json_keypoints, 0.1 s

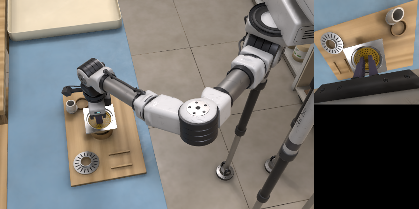R 735 -14 88, 0 0 -100, 0 -100 0, 11. Base. Camera 705 743 1156, -12 -59 -80, -98 18 2
{"arm": {"points": [735.2, -14.3, 208.4, 734.9, 1.5, 88.4, 734.9, -30.0, 88.4]}, "base": [0.0, 0.0, 0.000]}

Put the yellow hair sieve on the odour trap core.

{"arm": {"points": [735.2, -14.8, 202.3, 734.8, -4.9, 82.3, 734.8, -24.9, 82.3]}}
